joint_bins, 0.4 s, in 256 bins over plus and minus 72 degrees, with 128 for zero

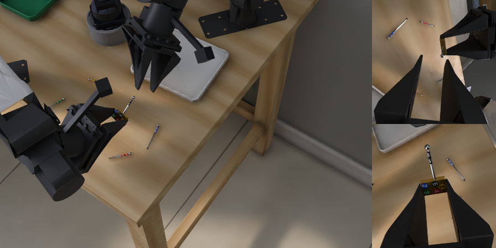R joints 22 21 106 61 45 84, 299 -38 890, -36 62 -70, 89 45 -6, 30. L joints 57 -22 135 26 88 -115, 277 29 935, 33 -57 -75, 1 -80 61, 30. Camera 826 -34 1676, -51 12 -85, 28 96 -3

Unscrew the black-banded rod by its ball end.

128 128 128 128 128 128 67 133 139 134 103 133 126 102
